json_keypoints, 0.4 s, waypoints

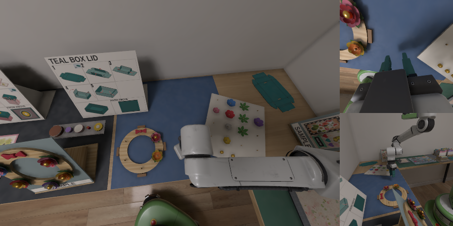R 574 193 60, 0 0 -100, 84 -55 -1, 33. Base. Head 29 66. Camera 495 224 576, 36 20 -91, 48 -88 0
{"arm": {"points": [574.3, 192.2, 180.2, 551.7, 207.3, 60.3, 596.0, 178.2, 60.0]}, "base": [0.0, 0.0, 0.000], "head": [0.498, 1.148]}

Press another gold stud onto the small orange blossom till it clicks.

{"arm": {"points": [621.0, 110.7, 180.3, 601.3, 124.0, 60.4, 640.3, 97.9, 60.3]}, "base": [0.0, -0.1, 0.000], "head": [0.490, 1.146]}
